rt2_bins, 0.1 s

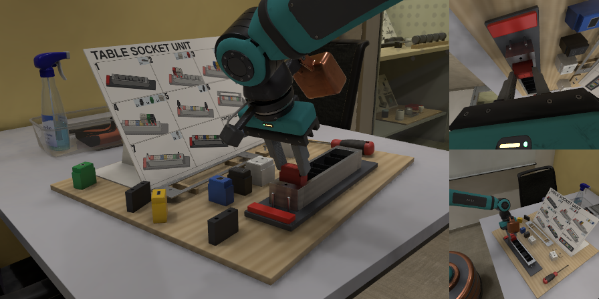R 651 83 93, 24 -41 -88, 87 50 0, 34. Camera 61 414 335, 90 -32 -30, -35 -94 -3

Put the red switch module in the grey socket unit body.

0 128 128 125 128 128 128 142
